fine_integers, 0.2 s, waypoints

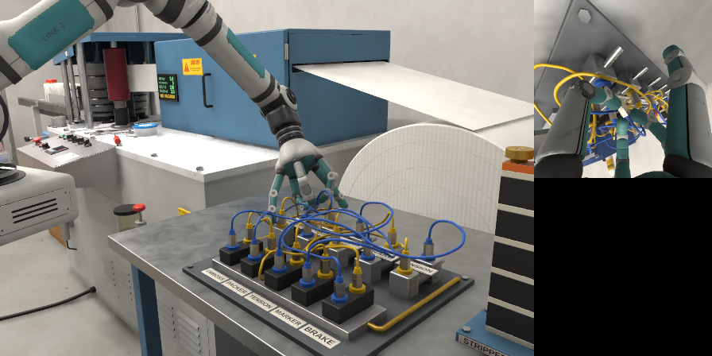R 529 -370 886, -33 -52 -79, -42 -67 61, 20, tips 0 -18 133, 89 -29 146, 11 14 132, -11 14 133, -89 -29 145. Base. Camera -289 -756 1189, 82 50 -26, 51 -86 -3
52946,-36984,88587,24028,-6924,-2404,2013,0,-1800,13263,8867,-2855,14552,1141,1411,13230,-1133,1404,13252,-8903,-2864,14503,0,0,0

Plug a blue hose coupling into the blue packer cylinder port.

53403,-36017,88252,24031,-6929,-2360,564,0,-1304,12903,8861,-2843,14559,729,1044,12923,-734,946,12934,-8866,-2896,14513,-1,1,6
